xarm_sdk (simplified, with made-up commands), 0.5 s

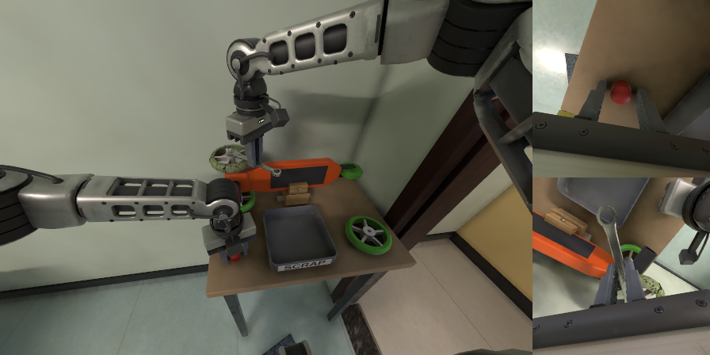R 488 -61 216, 0 0 -100, -66 76 0, 12. L 361 19 17, 0 0 -100, 19 -98 0, 42. Base. Head -11 40. Camera 123 -17 468, 75 -15 -64, -20 -98 0
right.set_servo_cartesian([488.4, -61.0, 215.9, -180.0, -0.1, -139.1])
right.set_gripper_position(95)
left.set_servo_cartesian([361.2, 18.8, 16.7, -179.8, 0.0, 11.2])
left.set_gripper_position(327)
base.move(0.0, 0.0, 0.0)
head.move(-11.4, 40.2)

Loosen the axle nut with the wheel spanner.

right.set_servo_cartesian([505.5, -74.1, 216.0, -179.8, 0.0, -124.8])
right.set_gripper_position(0)
left.set_servo_cartesian([361.3, 18.8, 16.6, -179.9, -0.1, 11.2])
base.move(-0.2, 0.0, 0.0)
